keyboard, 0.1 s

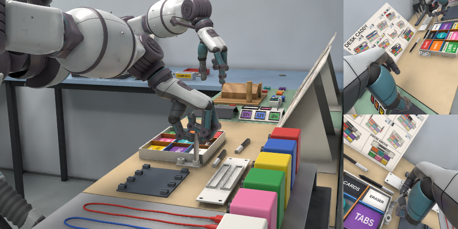R 56 341 1119, 7 100 -3, 93 -8 -35, 0, tips 24 43 133, 27 70 135, 9 56 78. L 135 252 1586, 0 100 0, -56 0 83, 50, tips 21 -10 153, 21 -106 155, 9 -54 93. Base. Camera 406, 0 23 97, 100 2 0

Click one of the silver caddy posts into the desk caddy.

R> f3
